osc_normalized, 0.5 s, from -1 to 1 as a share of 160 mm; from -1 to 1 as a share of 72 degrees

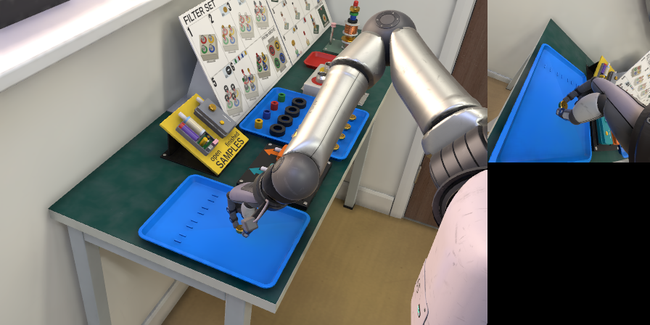R 398 -196 62, 0 -1 -100, 81 -58 1, 6, tips 13 27 104, 13 53 106, 6 37 56, -8 35 49. Base. Camera 259 444 697, 17 -78 -60, -96 -26 6

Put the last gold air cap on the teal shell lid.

[-0.060, -0.512, 0.006, 0.003, -0.008, 0.140, 1.00, 0.000, 0.000, 0.000, 0.000, 0.000, 0.000, 0.000, 0.000, 0.000, 0.000, 0.000, 0.000, 0.000, 0.000, 0.000]
